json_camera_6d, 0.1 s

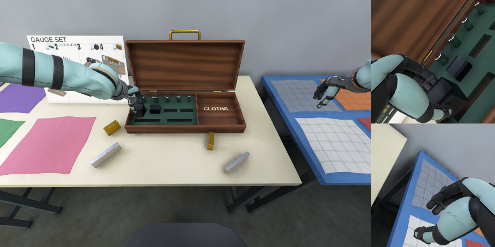R 451 -78 496, 0 63 78, 34 -73 59, 32, tips 13 17 105, 18 62 105, 4 62 105. L -188 -68 572, 0 63 77, -17 76 -62, 31, tips 13 -16 105, 18 -59 106, 4 -60 106. Base. Head 0 43. Camera 517, 0 -63 -77
{"right": {"position": [0.451, -0.078, 0.496], "rotation": [-0.941, -0.262, 0.216, 0.340, -0.733, 0.590], "gripper": 0.032, "thumb": [0.013, 0.017, 0.105], "index": [0.018, 0.062, 0.105], "middle": [0.004, 0.062, 0.105]}, "left": {"position": [-0.188, -0.068, 0.572], "rotation": [0.985, 0.129, -0.112, -0.171, 0.762, -0.625], "gripper": 0.031, "thumb": [0.013, -0.016, 0.105], "index": [0.018, -0.059, 0.106], "middle": [0.004, -0.060, 0.106]}, "base": [0.000, 0.000, 0.000], "head": [-0.001, 0.751]}

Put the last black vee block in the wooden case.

{"right": {"position": [0.451, -0.078, 0.496], "rotation": [-0.941, -0.262, 0.215, 0.339, -0.732, 0.590], "gripper": 0.032, "thumb": [0.013, 0.017, 0.105], "index": [0.018, 0.061, 0.105], "middle": [0.004, 0.062, 0.105]}, "left": {"position": [-0.195, -0.097, 0.599], "rotation": [0.998, 0.043, -0.040, -0.058, 0.777, -0.627], "gripper": 0.016, "thumb": [0.015, -0.040, 0.099], "index": [0.017, -0.044, 0.102], "middle": [0.004, -0.051, 0.104]}, "base": [0.000, 0.000, 0.000], "head": [0.000, 0.751]}
